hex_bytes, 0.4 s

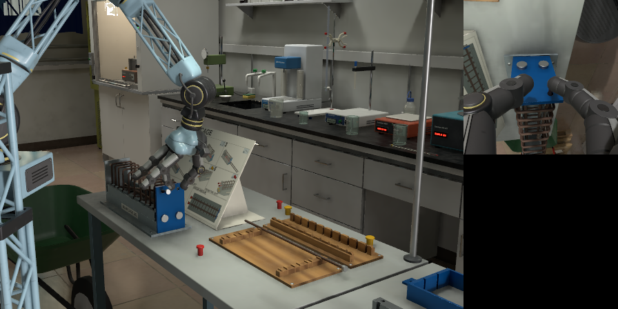R -157 457 1610, -24 96 13, -83 -13 -55, 18, tips 0 -21 175, 30 124 157, 0 19 178, -30 122 159. Base. Camera 621, 0 23 97, 100 0 0

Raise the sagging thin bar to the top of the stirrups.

4458887D68948797E3E31800800800800800800800800800800800800800800800
